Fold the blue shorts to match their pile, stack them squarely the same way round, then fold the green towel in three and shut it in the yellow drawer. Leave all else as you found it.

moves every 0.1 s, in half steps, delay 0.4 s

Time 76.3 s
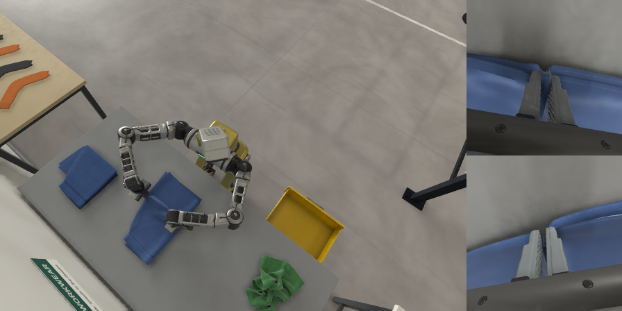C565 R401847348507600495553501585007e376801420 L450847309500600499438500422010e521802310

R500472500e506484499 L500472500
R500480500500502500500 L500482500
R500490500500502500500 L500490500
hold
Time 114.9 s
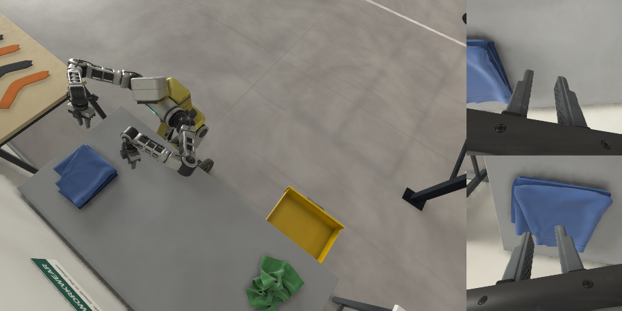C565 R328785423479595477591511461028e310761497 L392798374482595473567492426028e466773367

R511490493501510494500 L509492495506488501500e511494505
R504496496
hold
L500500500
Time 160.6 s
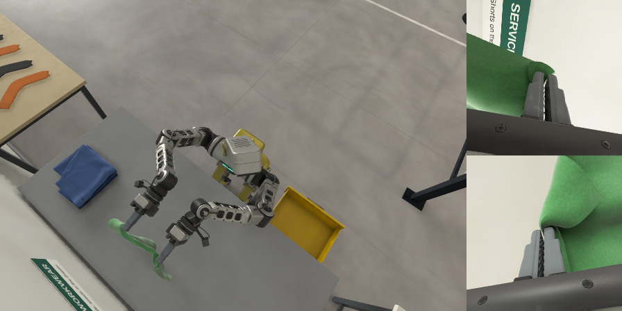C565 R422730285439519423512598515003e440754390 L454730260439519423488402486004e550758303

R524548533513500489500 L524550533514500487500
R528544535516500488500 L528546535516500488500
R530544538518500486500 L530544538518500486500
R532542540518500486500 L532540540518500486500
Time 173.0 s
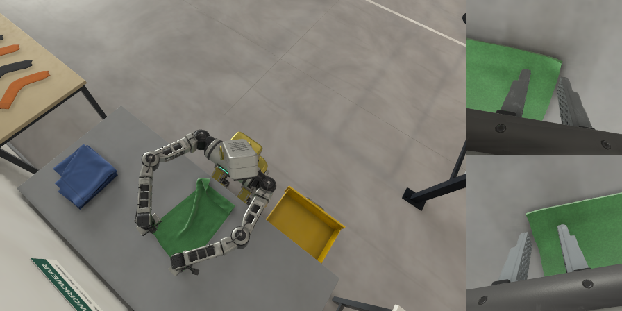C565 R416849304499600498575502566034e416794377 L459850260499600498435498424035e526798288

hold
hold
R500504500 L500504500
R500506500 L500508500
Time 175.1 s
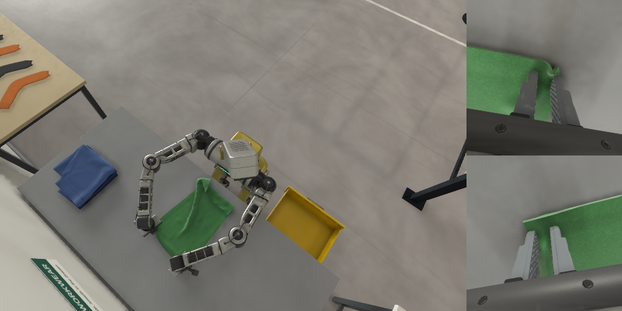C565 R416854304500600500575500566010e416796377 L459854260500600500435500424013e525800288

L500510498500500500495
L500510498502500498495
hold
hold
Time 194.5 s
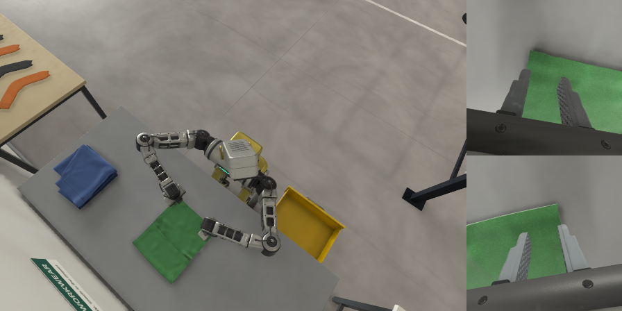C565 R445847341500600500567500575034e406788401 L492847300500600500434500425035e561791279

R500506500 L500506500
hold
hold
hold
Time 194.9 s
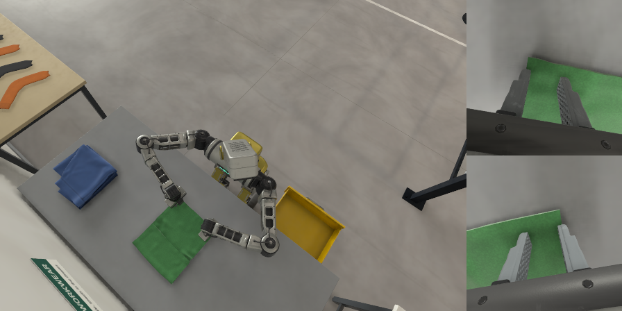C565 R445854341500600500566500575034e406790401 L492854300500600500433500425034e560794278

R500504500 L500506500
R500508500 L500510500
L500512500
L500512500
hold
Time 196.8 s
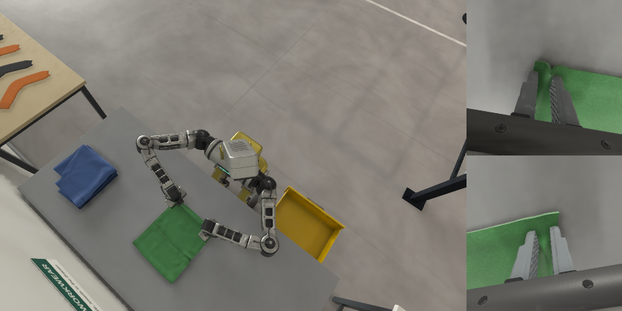C565 R446854341500600499567500575010e405791401 L491854300500600499434499425010e560794278

hold
hold
hold
hold
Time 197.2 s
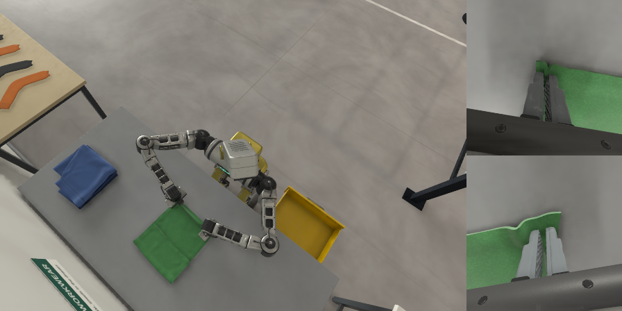C565 R446854341500600499566501575007e405791401 L491854300499600500433499425005e560794278

R496498500 L500500498
R493488495 L496492496
R489478493502500500500 L493480493500498498490
R487468490 L491468489
R483462486 L490462485500498500500
R480460482 L486460482
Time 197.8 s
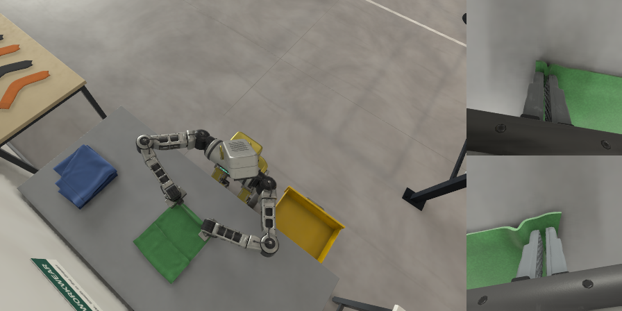C565 R445853341500600500566500575005e405791401 L491854300500600500433500425004e560794278

R478462479500498502490 L482460480
R478464477 L482464478498498500500
R477466473 L481466474
R477468471500500502500 L479466469496500502500
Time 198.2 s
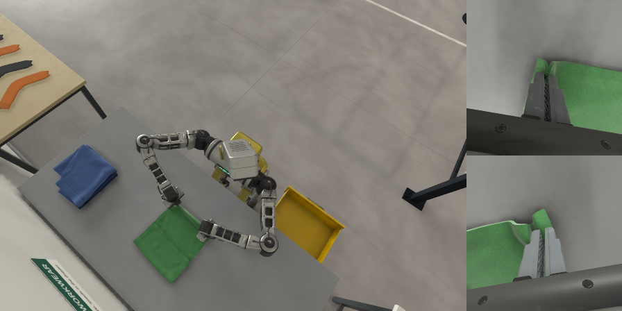C565 R442846338500600500566500575004e406788401 L489847297500600501435501424003e559791279

R475470471498500504500e510482487 L477470469e485482506
R475470471 L477472469498500502500
R473472469498500504500 L476472467498500502500
R472474467 L474474465496500502500
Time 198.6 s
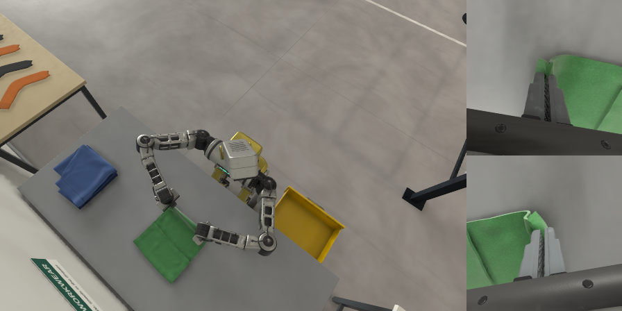C565 R437838333500600500565500576004e408785398 L485838292500600500435500424003e555788280

R472478467498500504500 L474478465496500502500
R472480467 L474480463496500504500
R470484464498502504500 L472486461496500504500
R468490462496502504500 L470490460496500504500
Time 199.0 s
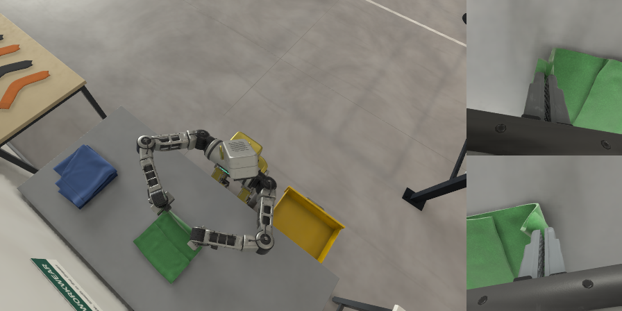C565 R432832326498600498565503576004e410783394 L479832285498600499435498424003e551785282

R466500462493500505500 L468498460494500503500
R466506462493500507500e510500481 L469506458491500505500e477498507
R468512462493500507500e510500481 L471514458491498505500
R468516460493500507500 L471516458491498507500
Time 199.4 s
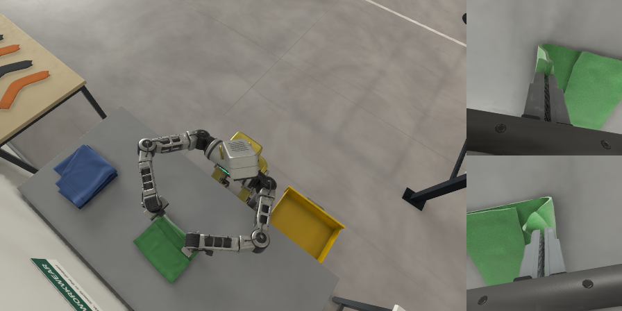C565 R425827317496600496565506576004e412782389 L472828276496600496435494424003e545785283

R468522462493500507500 L470520460491500507500
R468522464491500507500 L472522461491500505500
R470524464491500507500 L472526463491500505500
R470528464493500509500 L472528463491500507500
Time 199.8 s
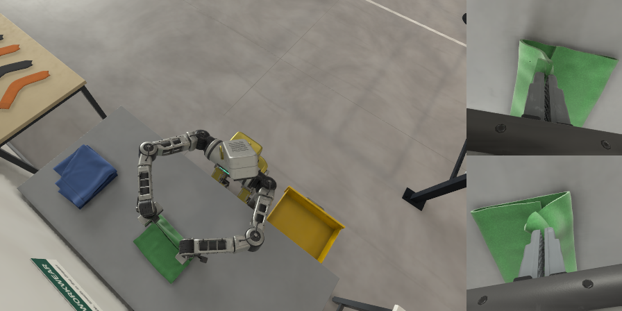C565 R418829309492599491565512575004e414783385 L465830268492599491436488424003e540786284

R472530467493500507500 L476530463491500507500
R471532469493500507500 L476532465493500505500
R473536473495502506500 L477536469494500503500
R477538475496502504500 L479538471494500503500
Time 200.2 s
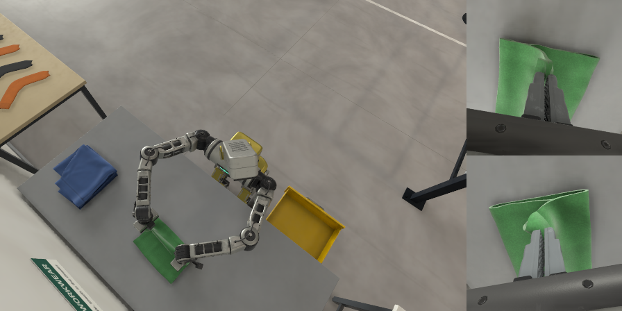C565 R412834301487598486564519575004e415787381 L459835260487598486436481426003e535789285

R480538478496500504500 L485538474
R482534482497500506500e507510489 L486536480496498504500
R485530486498500504500 L490530483
R489520491 L493522487496500502500
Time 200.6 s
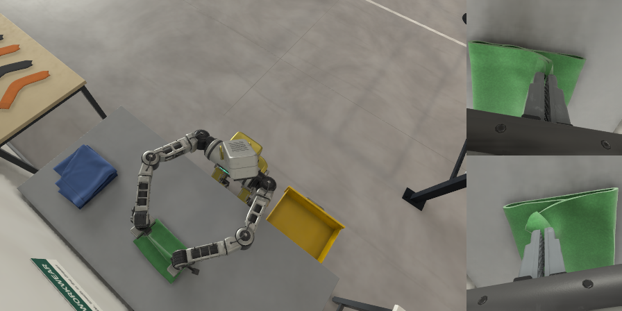C565 R407841295485597482563523574004e417791377 L454841254485597482436477426003e531794286

R493514495498500502500 L497512494
hold
hold
hold
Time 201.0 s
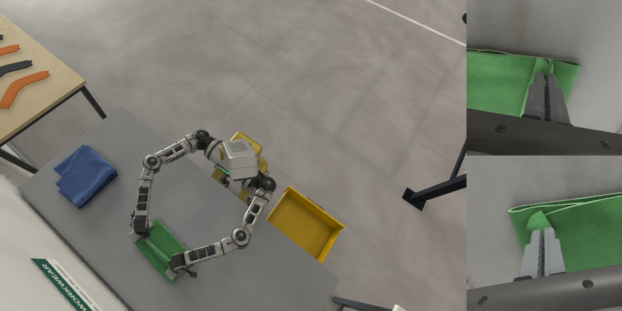C565 R404847292483597480563526573004e418794374 L452847251483597480437474426003e528798287

R494500497500502502500 L497502492
R491500493498502504500 L493500487496498502500
R491500491495500506500 L494500485494498503500
R491500491495500506500 L494498485
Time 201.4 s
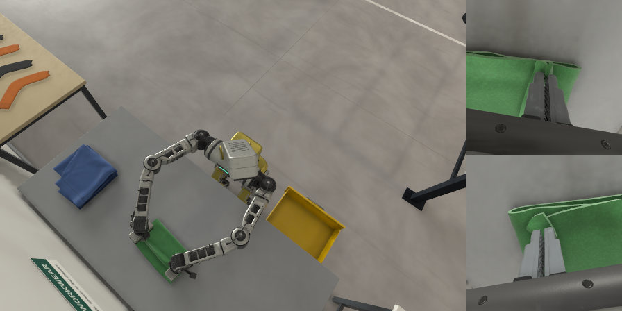C565 R404848291482596479563527573004e418794374 L451848250482596480437473427003e528798287

R493500493 L497500490498500502500
hold
hold
R498502502
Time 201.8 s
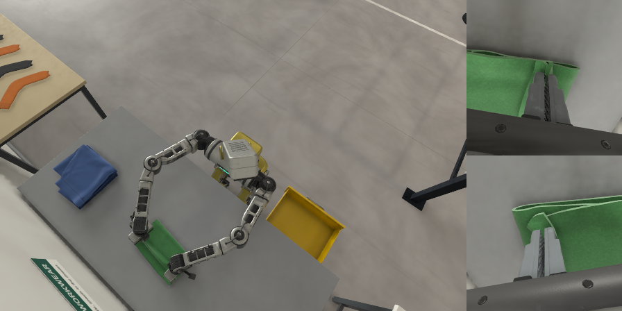C565 R403848289480595477562530572004e418794374 L450848248481596477438470427003e527798288

R498502502500500500526 L500502498498500500527
Le502492500
L500500498
hold
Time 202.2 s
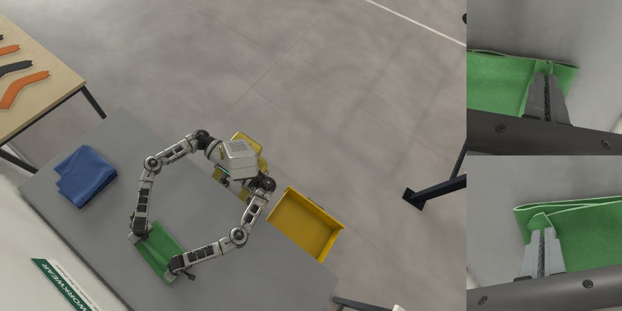C565 R402848289480595477562531572004e419794373 L449848248480595477438470427003e527798288

R500502498
R495500493498500502500 L494502495498500502500
R489498487496500504500 L489500487496500504500
R482498478493500507500 L482498480493500505500
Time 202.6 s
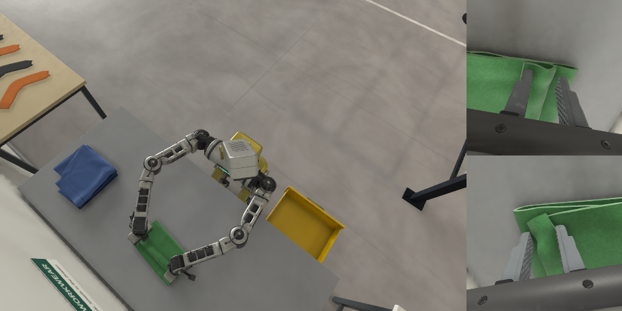C565 R402848289480595477562531572030e418794374 L449848247480595476438469428030e527797288

R481494476491500509500 L481492476491500507500
R486484482491500507500 L486482482489500509500
R493472491493500505500 L493470491491500507500
R500462500496500504500 L500462500
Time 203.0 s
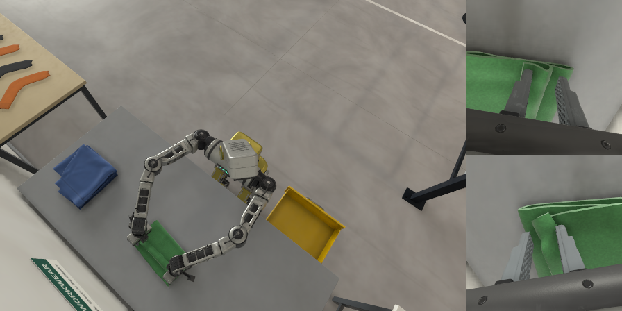C565 R400848286477594474561535571030e419795372 L447848245478594474439466429030e525798289

R505462507 L503462506
R509466511502500498500 L509466511502500498500
R514474516507500495500 L514474516507500495500
R521488525514500487500 L519488526513500489500
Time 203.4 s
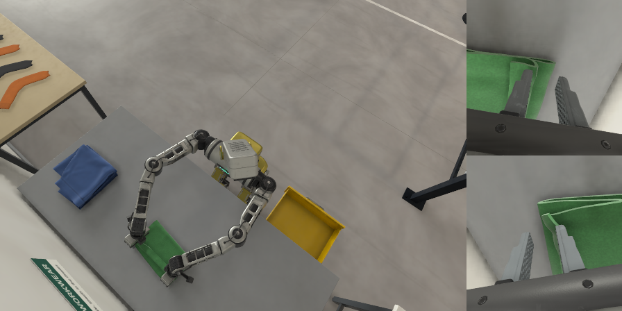C565 R398842284473591469559541569030e419793373 L445842242474591469441459431030e526796289

R527498531518502484500 L522498535518500484500
R531502532518502484500 L524504537518500484500
R532504534518502484500e502494500 L524504539518500486500
R532504534516500486500e500490504 L524504539516502486500
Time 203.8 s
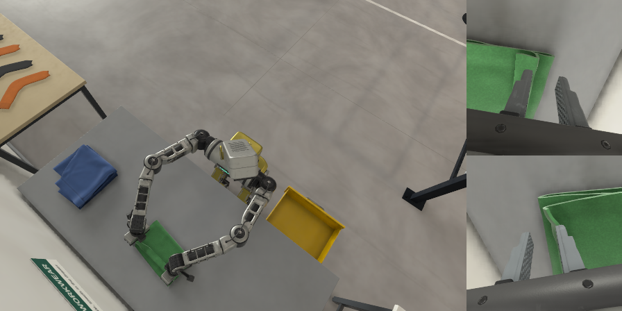C565 R401837288477594474561534571030e419790374 L448836246478594473439465429030e527793289

R532502534514500487500 L524502539514502487500e506490499
R532502534513502489500 L524502539514500487500
R533502532513500489500 L524502537513500489500
R529504527511500489500 L520504537511500491500
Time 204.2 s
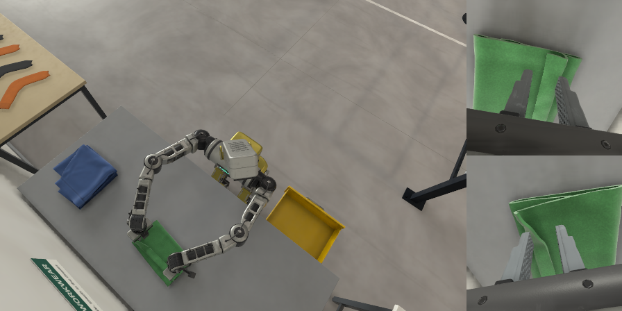C565 R408837295488598487565518574030e420789374 L453837254489598486435482426030e526792289

R525504525509500491500 L518504532509500491500
R522504523507500495500 L515504526509500493500
R516502516506500497500 L512502517506500497500
L507502509502500498500
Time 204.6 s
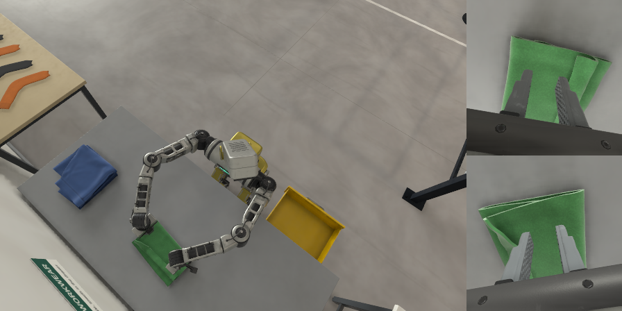C565 R416838302497600497566505575030e418789376 L459838264497600495434495425030e528791288

R502500502
hold
hold
R500500498500508498530 L498500500500494500530
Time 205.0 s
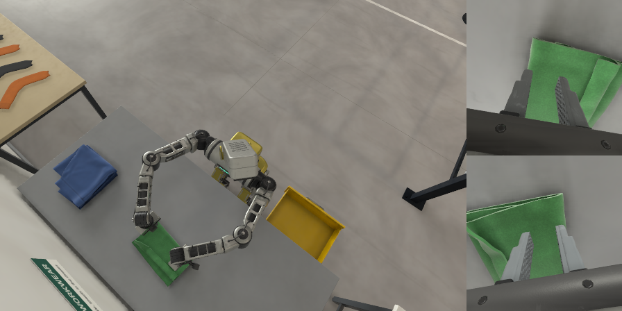C565 R418838305499600500566501575030e417789377 L461838267500600499434499425030e530791287

R500500496500516498500 L496500500500486500500
R500500496500522500500 L494500497500480500500
R500500496500526500500 L494500497500474500500
R498502496500532500500 L494500497500470500500
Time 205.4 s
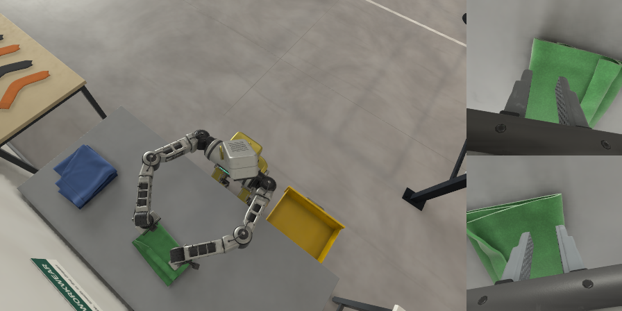C565 R418838305500600500568500573041e417789377 L461838267500600499436499424047e530791287

R499502494500534500500 L494502497500468500500
R499502494500536500500 L494502497502466500500
R499502494500536500500e504496496 L494502497502466500500
R498504496500536500500 L494502499500466500500
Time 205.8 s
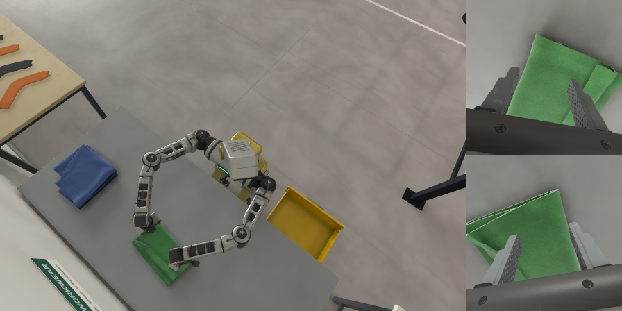C565 R418838304500600500581500558060e418789376 L460838266500600499451499413060e528792288

R500502496500536500500 L494504497500466500500
R500504496500536500500 L494504497500466500500
R500504496500536500500 L494504497500466500500e493492507
R498504496500536500500 L496504500500466500500
